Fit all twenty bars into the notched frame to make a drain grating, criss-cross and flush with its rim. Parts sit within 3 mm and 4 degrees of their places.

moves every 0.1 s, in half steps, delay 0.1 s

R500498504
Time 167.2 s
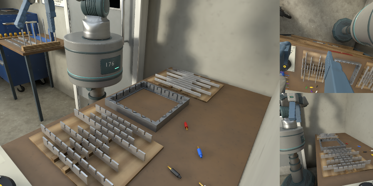C528 R422539427500600500569500573090e439421503

B501495500
B503482500
B506467500
R493500495 B508459500
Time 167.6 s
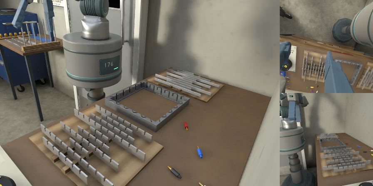C528 R420539424500600499569501573090e437421501

B508461500
B505473500
hold
hold
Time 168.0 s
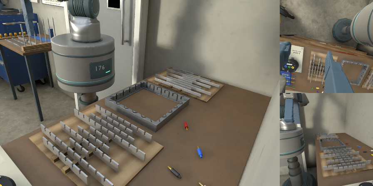C528 R411540409500600500569500573090e429421487

hold
hold
hold
hold
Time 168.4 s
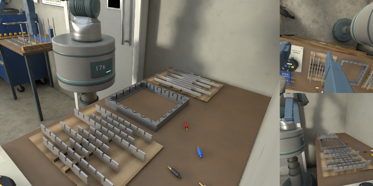C528 R412539411500600500569500573090e429421488

hold
hold
R500502502
R500512502e500514496
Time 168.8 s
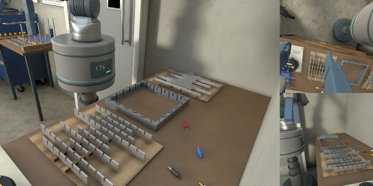C528 R412539411500600500569500573090e429421488

R500524502e500528500
R498534504e500540502
R498540504e500544498
R500550504e499544492
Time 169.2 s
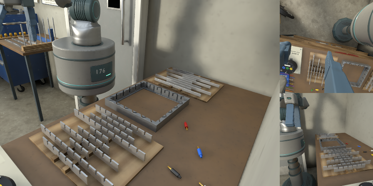C528 R412546411500600500569500573090e429426487

R500548502e499542492
R500540502e500542496
R500536504e500542500
R500538504e500542500
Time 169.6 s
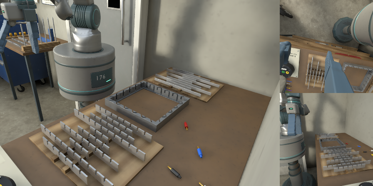C528 R412556411500600500569500573090e428436486

R500540504e500542498
R498538502e500542498
R498538502e500542498
R500538504e500542498
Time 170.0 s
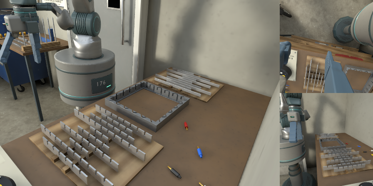C528 R412565411500600500569500573090e428445486

R500538504e500542500
R500540502e500542498
R500538502e500542498
R500538502e500542500
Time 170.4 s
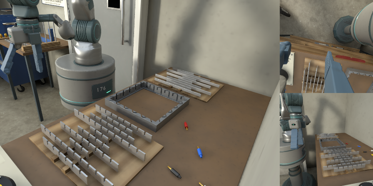C528 R412575411500600500569500573090e428456486

R500538504e500542500
R500538504e500542500
R500530502e500540504
R498518502e501534506
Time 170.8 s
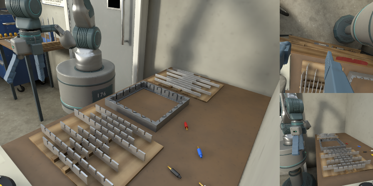C528 R412583411500600500569500573090e428462486

R498506502
hold
hold
hold
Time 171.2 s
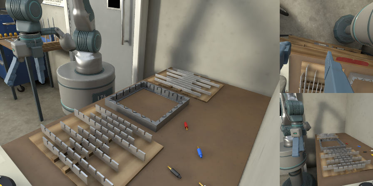C528 R412584411500600500569500573090e429467487

R500500504
R502500502500500500460
R509500489500500500460
R519500474500498500460
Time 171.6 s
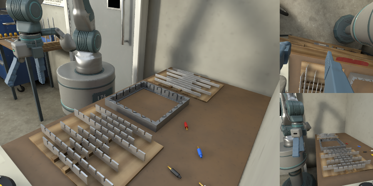C528 R412585410500600500569500573090e429467487

R533504454500498500460
R545506436500498500460
R553508425500498500461
R555508421498496500500
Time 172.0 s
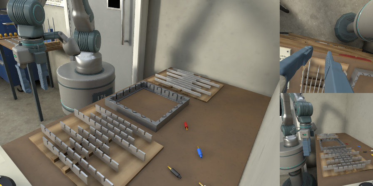C528 R420586399500600501568500574029e429469479

R555508419498496498500
R555508419
R557510419498498498500
R557512421498496500500
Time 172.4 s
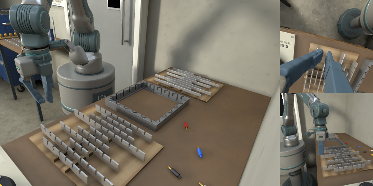C528 R431588381500600501566499575011e432475464

R555514421498496500500
R555514419
R555516419498496498500
R555518421
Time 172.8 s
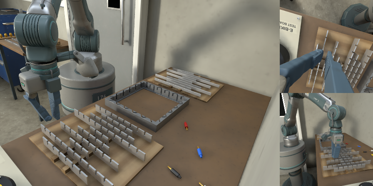C528 R443592363500600501564500576011e437484449

R551522425
R550526430498498500500
R536530447
R522530469498498498500
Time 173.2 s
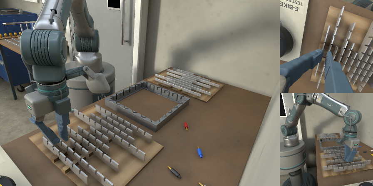C528 R454597346499600501563500578011e443497436

R507518489
hold
hold
R500496502500500500500
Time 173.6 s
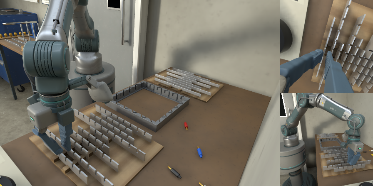C528 R456601344500600500562500578011e444502431

hold
hold
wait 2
R500496504
R499494506
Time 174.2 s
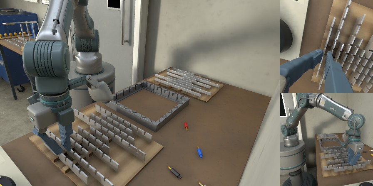C528 R456601343500600501562499578011e444503431

hold
hold
R500496502
hold
R500500502
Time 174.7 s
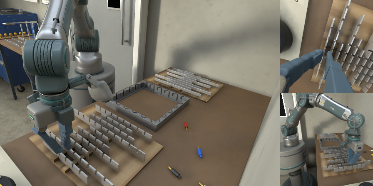C528 R456600344500600501562499578011e444502432

R498510500
R498518500
R498520500
R498520502
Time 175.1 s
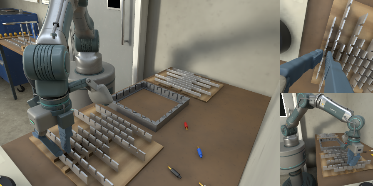C528 R456604343500600501562499578011e444504430

R498520504
R500518502
R500518502
R500518502
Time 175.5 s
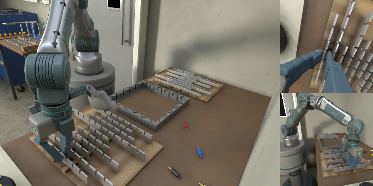C528 R456608343500600501562499578011e444505429

R498512500
R496504498
hold
hold
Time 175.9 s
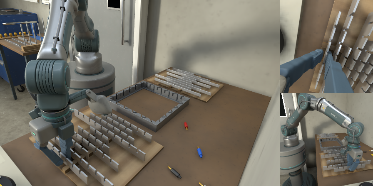C528 R455611343500600501562499578011e444507428

hold
R500498502498500500489
hold
hold
R500496504
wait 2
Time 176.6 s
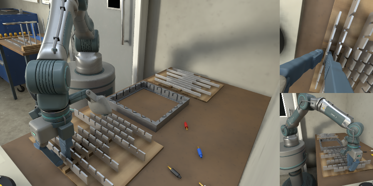C528 R455611343500600500562500578011e444506428

hold
hold
hold
hold
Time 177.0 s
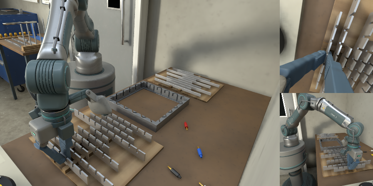C528 R455611343500600500562500578003e444506428

R500492504
R500472504
R501452506
R505440511500502500500
R511442525500506500500
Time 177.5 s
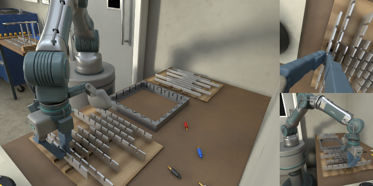C528 R455605343500600500563500578003e444504430

R524450549500512500500
R535462576500518500500
R546472593500522500500
R548478599502526500500
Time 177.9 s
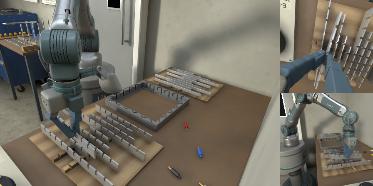C528 R461596355500600499570500571003e446494439

R548482601502526500500
R548486601502526500500
R548490601502524500500
R548492601502524500500
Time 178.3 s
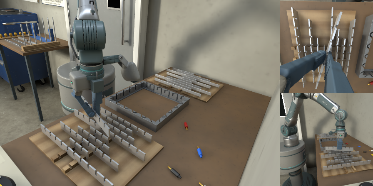C528 R473594379500600500584500554003e450481457

R548494601502526498500
R550496601500526498500
R550498601500526500500
R548502601502524500500
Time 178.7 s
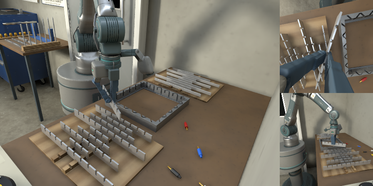C528 R483594397500600500592500539003e452475467

R548506601502524498500
R548508599500524498500
R548514597500524500500
R543520586502522500500
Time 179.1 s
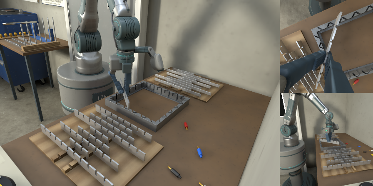C528 R493596418500600499598500521003e453471479

R530528561502516498500
R516528536502508498500
R506516515
hold
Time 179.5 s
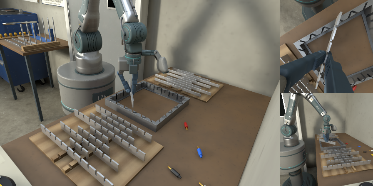C528 R499602430501600500599499511003e456470482

hold
hold
hold
R500498502500502500500
R500498500
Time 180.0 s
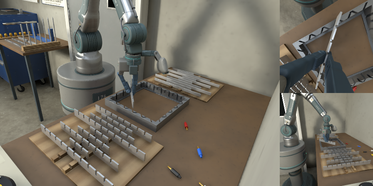C528 R499602430501600500599499511003e457471482

hold
R498498500
hold
hold
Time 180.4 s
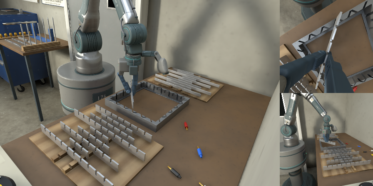C528 R499602430501600500599499510003e457471482

hold
R500498498498498500500
R500502496496498498500
R501506494494500497500
R500506496
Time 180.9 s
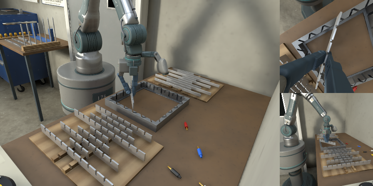C528 R499603429501600499599499511003e457471482

R500506498
R498504500
R498504502
R498504504
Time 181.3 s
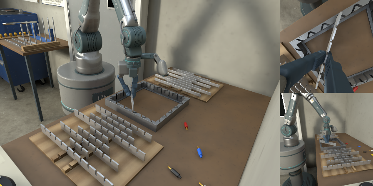C528 R500605428502600497599498511003e458471481

R499502506
R499502506
R498502504502500500500
R498502502504500502500
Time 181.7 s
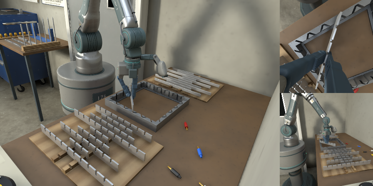C528 R499606429502600497599498511003e458471480

R500504502504500502500
R500506502
R498506502
R498506500
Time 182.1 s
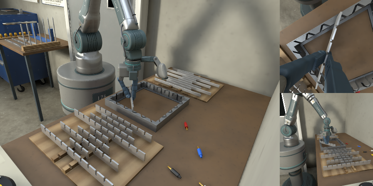C528 R500608429501600500599499511003e459472479

R498508500
R498508502
R498506502
R498506502
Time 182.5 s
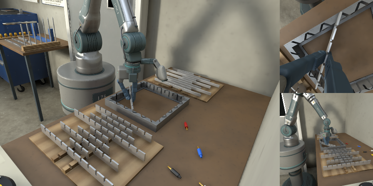C528 R499610429501600500599499511003e460473477

R498506502
R498506502
R498506500
R498506500
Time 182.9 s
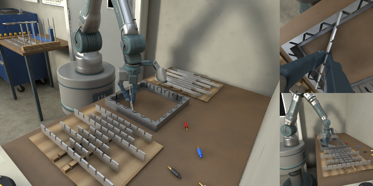C528 R499612429501600500599499511003e461474476

hold
hold
hold
R498498502502498500510
R498498502502498500505
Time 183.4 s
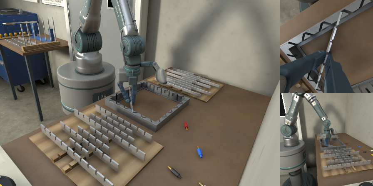C528 R499613429502600500599499511003e462474475

R498496502500500500500
hold
hold
hold
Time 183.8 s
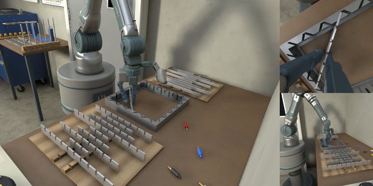C528 R499613429502600500599498511011e462474475

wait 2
R500494500
R502488500498500500500
R502472502
R500458500
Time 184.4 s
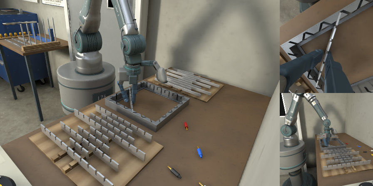C528 R500611429501600500599499511011e461474476

R492450485500496500500
R484452468500490500500
R470460439500482500500
R458468418500476500500
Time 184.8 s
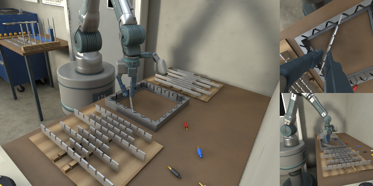C528 R498602424502600499599498516011e457471480

R452474405500474500500
R450480403500474502500
R450484403500472502500
R450488403498472502500
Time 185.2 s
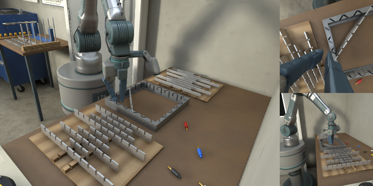C528 R486597401502600501593498538011e453475469

R450490403498472500500
R450492403498472500500
R450496401498472502500
R452498401498472502500
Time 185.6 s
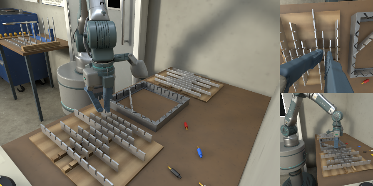C528 R476595382502600501584498554011e451479460

R452502403498472502500
R450506403498472500500
R452512405498474500500
R455518413498476500500
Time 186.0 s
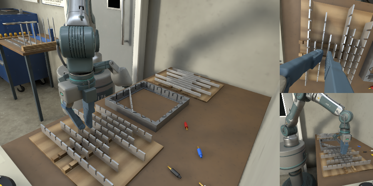C528 R465596360501600501571499571011e448489445

R468526437498482502500
R482530464498490502500
R492518487496496500500
R498504498
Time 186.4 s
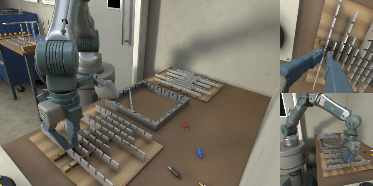C528 R459603348500600501562499578011e446499434

R500496504498500500500
hold
hold
R502504504
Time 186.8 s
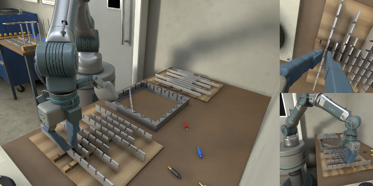C528 R459603348500600500562500579011e446500434

R502512504
R500520504
R498522502
R498522502
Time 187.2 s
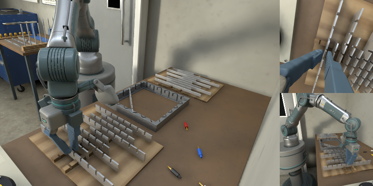C528 R459606348500600500562500579011e446501433

R500522502
R500516500
R498508498
hold
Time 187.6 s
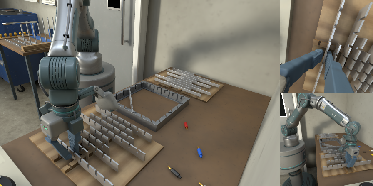C528 R459611348500600500562500579011e446503431

R498498502
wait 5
R500496504
hold
hold
hold
R500496502500500500489
hold
